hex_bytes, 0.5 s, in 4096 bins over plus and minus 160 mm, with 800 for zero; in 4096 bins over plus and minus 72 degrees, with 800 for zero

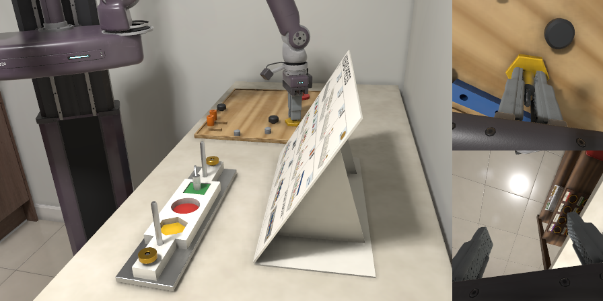R -490 154 745, 0 100 0, 98 0 22, 94. L 177 427 1140, 0 100 0, -13 0 99, 15. Base. Camera 465, -2 42 91, 100 6 0

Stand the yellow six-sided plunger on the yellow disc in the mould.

80080080080080080000094A5756257FF800839FFF800800800
